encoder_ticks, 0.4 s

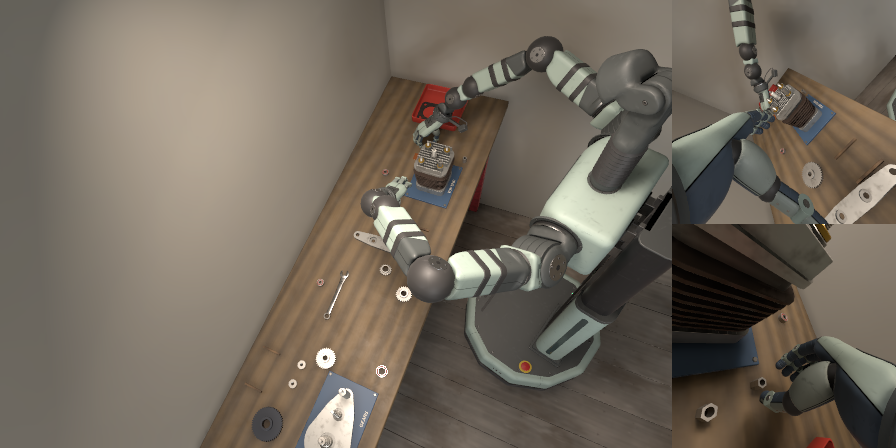R joints 103 20 31 74 0 -16 -69, 602 -116 54, -1 0 -100, 61 80 0, 32, tips 13 17 105, 17 62 106, 4 62 105, -10 63 102. L joints 147 50 26 108 23 -39 -97, 460 221 249, 1 -1 -100, -25 97 -1, 81, tips 12 29 92, 18 -108 92, 3 -108 93, -11 -109 90. Torso joints 775. Base. Camera 33 679 1393, 41 -24 -88, -75 -64 -18
3220,2271,2401,2887,2052,1863,1266,32,13,17,105,17,62,106,4,62,105,-10,63,102,3723,2615,2345,3281,2314,1602,944,81,12,29,92,18,-108,92,3,-108,93,-11,-109,90,775,0,0,2048

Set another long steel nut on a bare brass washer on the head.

3166,2257,2400,2850,2035,1884,1267,15,13,26,105,17,52,106,4,53,105,-10,56,102,3723,2616,2345,3281,2314,1602,944,81,13,28,92,18,-107,92,3,-108,93,-11,-109,90,775,0,0,2048
